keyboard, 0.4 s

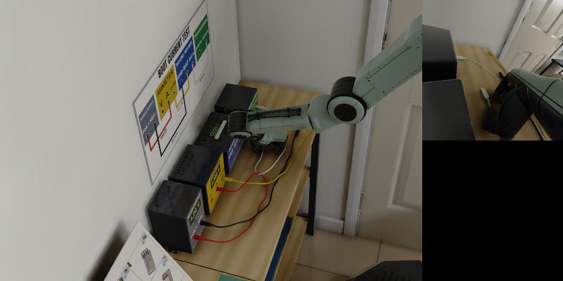R 69 1390 1386, -10 97 22, 91 0 42, 10, tips 22 36 128, 23 77 130, 8 52 89, -14 49 80. Base. Camera 1389, -6 70 72, 100 8 0

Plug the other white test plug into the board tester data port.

> a2 f1 w11 k2 e5 l1
